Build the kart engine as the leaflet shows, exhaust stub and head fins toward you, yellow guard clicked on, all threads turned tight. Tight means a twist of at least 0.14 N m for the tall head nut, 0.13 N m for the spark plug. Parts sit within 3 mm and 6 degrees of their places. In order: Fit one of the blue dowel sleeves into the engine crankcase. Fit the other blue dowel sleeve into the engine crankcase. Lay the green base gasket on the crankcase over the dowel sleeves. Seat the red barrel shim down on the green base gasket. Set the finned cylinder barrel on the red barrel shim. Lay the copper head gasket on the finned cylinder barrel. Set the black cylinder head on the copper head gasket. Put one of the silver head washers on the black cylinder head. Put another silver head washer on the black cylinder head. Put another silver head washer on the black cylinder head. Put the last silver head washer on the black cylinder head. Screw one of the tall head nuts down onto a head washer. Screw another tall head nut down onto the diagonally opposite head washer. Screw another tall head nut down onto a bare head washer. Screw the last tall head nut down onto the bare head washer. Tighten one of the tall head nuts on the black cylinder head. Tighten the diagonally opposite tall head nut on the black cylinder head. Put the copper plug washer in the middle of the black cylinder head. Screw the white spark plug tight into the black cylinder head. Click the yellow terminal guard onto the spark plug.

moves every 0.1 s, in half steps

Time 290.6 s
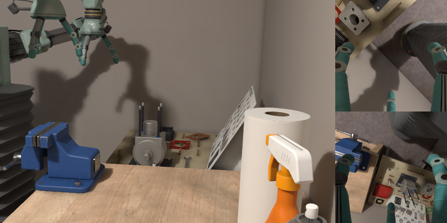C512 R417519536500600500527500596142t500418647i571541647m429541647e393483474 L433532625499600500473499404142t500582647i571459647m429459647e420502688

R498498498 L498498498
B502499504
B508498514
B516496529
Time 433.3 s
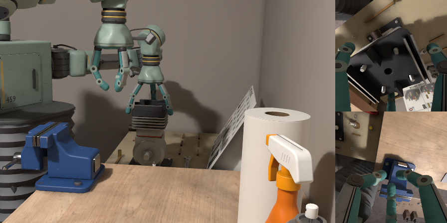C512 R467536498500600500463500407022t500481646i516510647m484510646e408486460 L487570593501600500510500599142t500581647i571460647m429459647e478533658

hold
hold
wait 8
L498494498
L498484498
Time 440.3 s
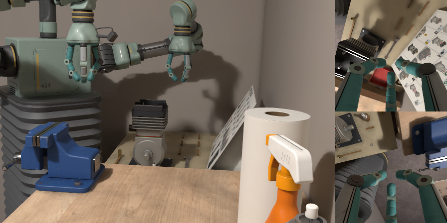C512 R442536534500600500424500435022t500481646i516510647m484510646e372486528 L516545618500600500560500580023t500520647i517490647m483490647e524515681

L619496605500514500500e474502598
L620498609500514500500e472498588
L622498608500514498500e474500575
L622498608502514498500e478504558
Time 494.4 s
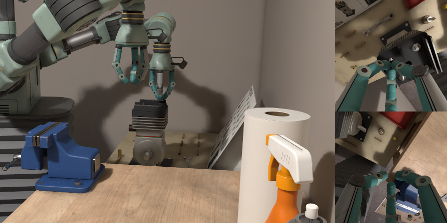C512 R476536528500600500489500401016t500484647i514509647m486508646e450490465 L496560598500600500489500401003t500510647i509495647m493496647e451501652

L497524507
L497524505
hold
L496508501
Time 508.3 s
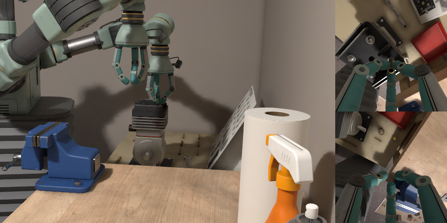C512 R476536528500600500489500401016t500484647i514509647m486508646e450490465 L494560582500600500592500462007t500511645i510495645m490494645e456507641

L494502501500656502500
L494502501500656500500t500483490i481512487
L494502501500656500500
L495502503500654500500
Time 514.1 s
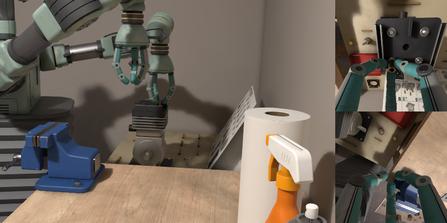C512 R476536529500600500489500401016t500484647i514509647m486508646e450490465 L494560582500600500460500592015t500515647i514492646m487492647e459518641

L498496502502540500500t500497500i496502500
L498496502502574500500t500493497i492505496m509506495
L498496502502604500500t500490495i488507493m514508491
L497498503500628500500t500491495i491506494m513507492
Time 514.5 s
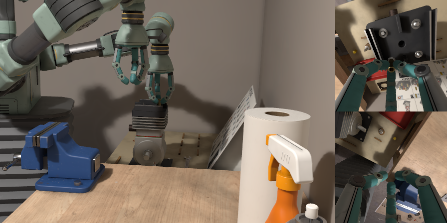C512 R476536529500600500489500401016t500484647i514509647m486508646e450490465 L494560582500600500491500600009t500513646i510494646m489494647e458516641

L497496503500640500500t500491495i491505494
L497496503500644500500t500490495i490506494m513508492
L496496501500646500500t500489494i488507493m515509491
L496496501500646502500t500487493i486508491m517510489e495482497
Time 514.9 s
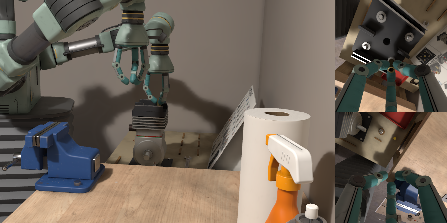C512 R476536529500600500489500401016t500484647i514509647m486508646e450490465 L494560582500600500561500579008t500512646i510494645m490494646e457511641

L496496501500646502500t500486492i484509489m519511487
L496496501502646502500
L496494501500646500500
L496494501500646500500t500485492i483509489m519512487
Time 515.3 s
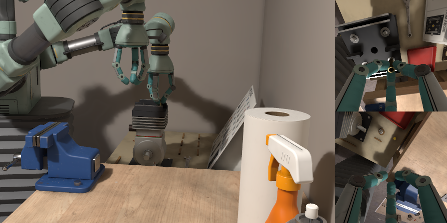C512 R476536529500600500489500401016t500484647i514509647m486508646e450490465 L494560582500600500599500513008t500512646i510494645m490494646e456508641

L496494501500646500500
L496494501500646500500
L496494501500644500500
L496494501500644500500
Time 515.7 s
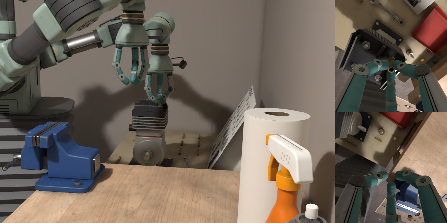C512 R476536529500600500489500401016t500484647i514509647m486508646e450490465 L494560582500600500580500439008t500512646i510494645m490494646e455505641

L496494501500646500500e499490494
L496494501502646500500
L496494501502646500500
L496494501502646500500
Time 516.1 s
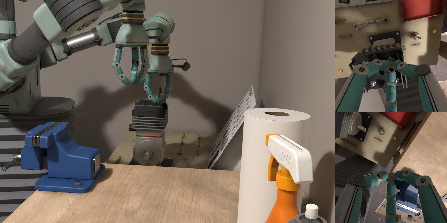C512 R476536529500600500489500401016t500484647i514509647m486508646e450490464 L494560582500600500514500401008t500512646i510494645m490494646e455502641

L496494501500646502500
L497494503500646502500
L497494503500646502500
L497494503500646500500
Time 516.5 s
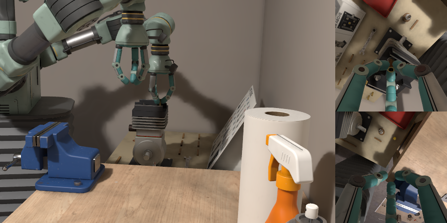C512 R476536528500600500489500401016t500484647i514509647m486508646e450490464 L494560582500600500441500420008t500512646i510494645m490494646e454500640

L497494503500646500500t500486492i484509490m518512487
L496494501500646500500
L497494503500638500500
L496494501500602500500
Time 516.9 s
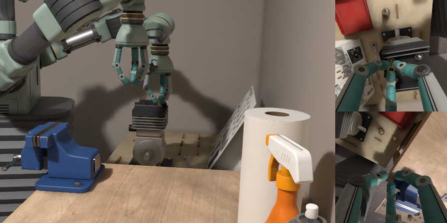C512 R476536529500600500489500401016t500484647i514509647m486508646e450490465 L494560582500600500401500484008t500512646i510494645m490494646e453498640

L496494501500560500500
Lt500488494i487507492m515510490
Lt500491495i490505494m513508492
hold
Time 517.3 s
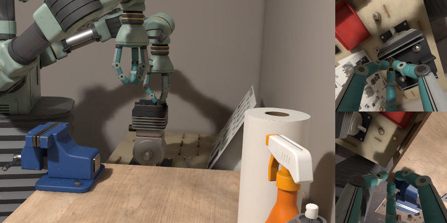C512 R476536529500600500489500401016t500484647i514509647m486508646e450490465 L494560582500600500401500510008t500512646i510494645m490494646e453498640

hold
L497496503500496500500t500495497i495503497m507504496
L497496503500492500500t500499500i499500500m501500500
L497496503500478500500t500501500i501499500m499499500
L497496503500460500500t500503500i502499500m498499500e506512499
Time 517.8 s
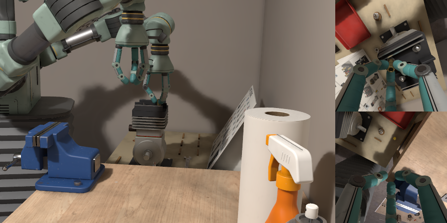C512 R476536528500600500489500401016t500484647i514509647m486508646e450490465 L494560582500600500400500507011t500513646i512493646m489492647e453498640

L497498503500426500500t500504499i503498499m497499499
L497500503500396498500
L498500502500372498500t500503500i502499500m497499500
L498498500500360498500t500502501i502499501m497499500
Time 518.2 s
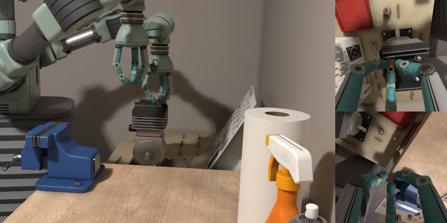C512 R476536529500600500489500401016t500484647i514509647m486508646e450490465 L494560582500600500408500461018t500517646i514491645m486491646e454499640

L496498501498356498500
L496498501498354498500t500501501
L497498503498354498500
L497498503498354500500i501500501
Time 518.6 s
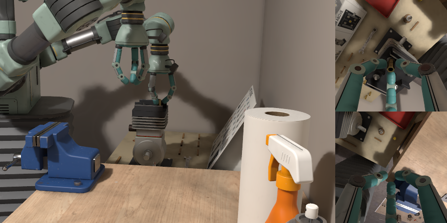C512 R476536528500600500489500401016t500484647i514509647m486508646e450490465 L494560582500600500461500408021t500519647i515491646m484491646e454501641

L497498503500354500500e508520498
L498496500500354500500
L498498500500354500500
L498498500500354498500
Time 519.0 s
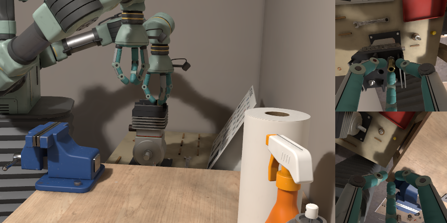C512 R476536529500600500489500401016t500484647i514509647m486508646e450490465 L494560582500600500537500407022t500519647i516491647m484491646e455503641

L497498503500354498500
L497496503500354498500
L497496503498354498500
L496498501498356498500
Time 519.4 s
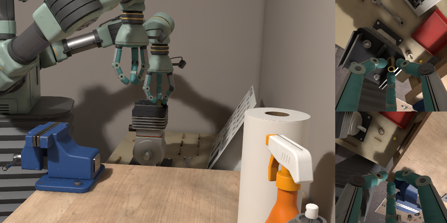C512 R476536529500600500489500401016t500484647i514509647m486508646e450490465 L494560582500600500592500460022t500519647i516491647m484491646e456505641

L496498501498354498500e508528500
L498498500500354500500
L498498500500354500500
L498498500500354500500
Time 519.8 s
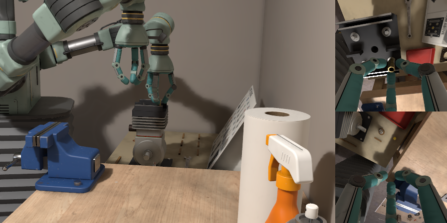C512 R476536529500600500489500401016t500484647i514509647m486508646e450490465 L494560582500600500593500536022t500519647i516491647m484491646e457509641

L496496501500356498500
L497498503500354498500
L497498503498354498500e509532496
L498498502498354498500
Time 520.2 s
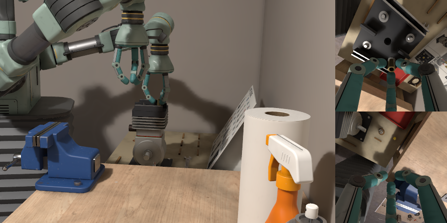C512 R476536529500600500489500401016t500484647i514509647m486508646e450490465 L494560582500600500541500591022t500519647i516491647m484491646e458512641

L496498501498354498500
L498498500500362500500
L496498501500398500500
L497498503500440500500
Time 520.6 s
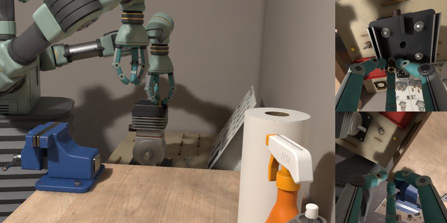C512 R476536529500600500489500401016t500484647i514509647m486508646e450490465 L494560582500600500469500595022t500519647i516491647m484491646e459517641

hold
hold
hold
hold
L498496500500504500500t500494500i495503500m503502501
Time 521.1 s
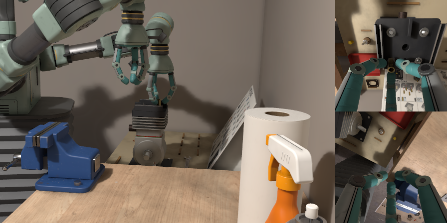C512 R476536529500600500489500401016t500484647i514509647m486508646e450490465 L494560582500600500459500591022t500519647i516491647m484491646e459517641

L498496500500510500500
L498496500500522500500t500494500i495503500m504502500
L498496502500540500500t500499499i498501499m502501499
L498496502500572500500t500495497i494504496m507504496
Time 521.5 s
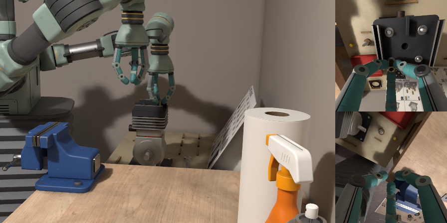C512 R476536529500600500489500401016t500484647i514509647m486508646e450490465 L494560582500600500468500595012t500514647i511493647m487492647e459516641

L498498502500604500500t500492495i490506494m510506494
L498496500500628500500t500490495i488507493m512507493
L496496501500640500500t500486493i484510490m515509491e496480501
L496496501500644500500t500484492i481511487m518510489
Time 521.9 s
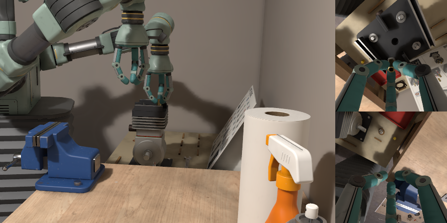C512 R476536529500600500489500401016t500484647i514509647m486508646e450490465 L494560582500600500527500596008t500512646i510494646m489494645e458513641

L496496501500646500500t500482490i479512485m520511486
L498496500500646500500t500481489i477513483m521512485
L496496501500646500500i478513483
L496494501502646500500t500482490i478513484m520512486
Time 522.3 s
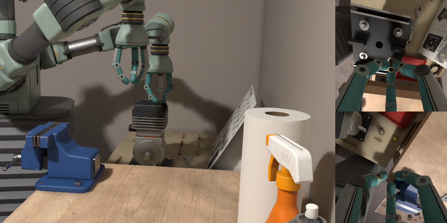C512 R476536529500600500489500401016t500484647i514509647m486508646e450490464 L494560582500600500587500550007t500512646i510494646m490494645e457509641

L496494501502646500500t500483490m519512486
L496494501502646502500i479512485m519512487e496484493
L496496501500646502500
L496496501500646502500
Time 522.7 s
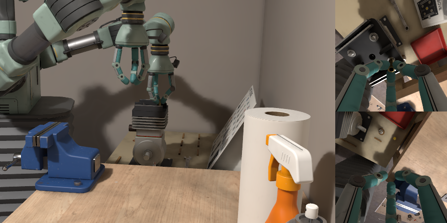C512 R476536529500600500489500401016t500484647i514509647m486508646e450490464 L494560582500600500597500474007t500512646i510495646m490494645e456506641

L496494501500646500500
L496494501500646500500
L496494501500646500500
L496494501500646500500t500484491i480512486m518512488
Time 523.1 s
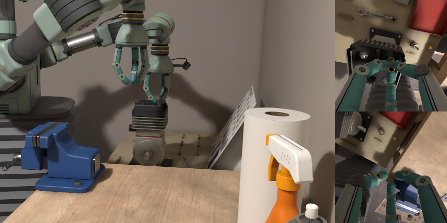C512 R476536529500600500489500401016t500484647i514509647m486508646e450490464 L494560582500600500551500414008t500512646i510494646m490494645e455503641

L496494501500646500500
L496494501500646500500
L496494501500646500500
L496494501502646500500
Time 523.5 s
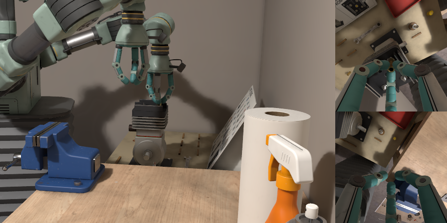C512 R476536529500600500489500401016t500484647i514509647m486508646e450490464 L494560582500600500475500403008t500512646i510494646m490494645e454501641

L496494501502646500500i481512486
L497494503502646500500m517511488e499496494
L497494503500646502500t500485492i481512487
L497494503500644502500
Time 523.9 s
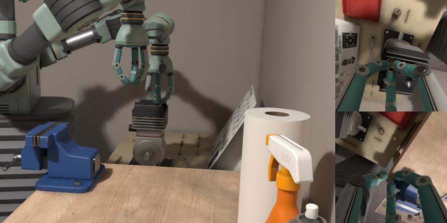C512 R476536528500600500489500401016t500484647i514509647m486508646e450490464 L494560582500600500414500449008t500512646i510494646m490494645e454499640

L497494503500638502500
L497494503500602500500
hold
Li482511488m516511489
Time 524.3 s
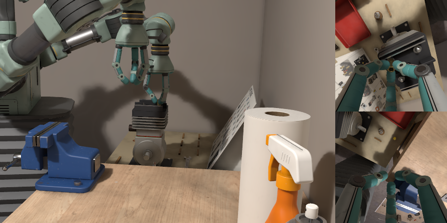C512 R476536528500600500489500401016t500484647i514509647m486508646e450490465 L494560582500600500400500507008t500512646i510494646m490494645e453498640

L497494503500508500500
hold
Lt500486492
hold
L496494501500498498500t500493496i491506494m508506495
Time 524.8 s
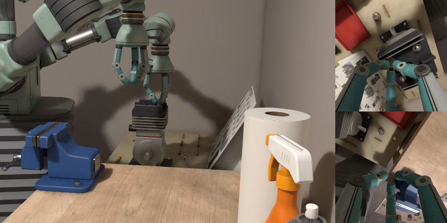C512 R476536528500600500489500401016t500484647i514509647m486508646e450490465 L494560582500600500401500511008t500512646i510494646m490494645e453498640

L496496501500494498500t500499500i499500500m501500500
L497496503500484500500t500501500i501499500m499499500
L497496503500472500500t500502500i502499500m498499500
L497498503500444500500t500503499i503498499m497499499
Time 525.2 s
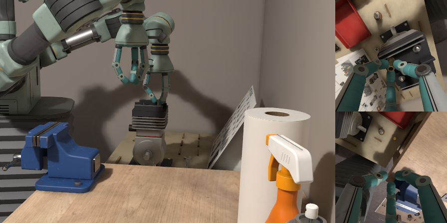C512 R476536529500600500489500401016t500484647i514509647m486508646e450490465 L494560582500600500400500504012t500514646i512493647m488492646e453498640

L496498501500412500500t500503500
L496498501500382500500t500503500i502499500m498499500
L498498500498364498500i502499501m498499501
L498498502500358498500t500502500i502499501m498499501
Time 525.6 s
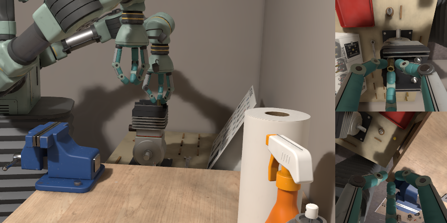C512 R476536529500600500489500401016t500484647i514509647m486508646e450490465 L494560582500600500412500453018t500517646i515492646m486491646e453499640

L498498502500354498500e509520502
L497498503500354498500
L496498501498354498500
L497498503498354498500
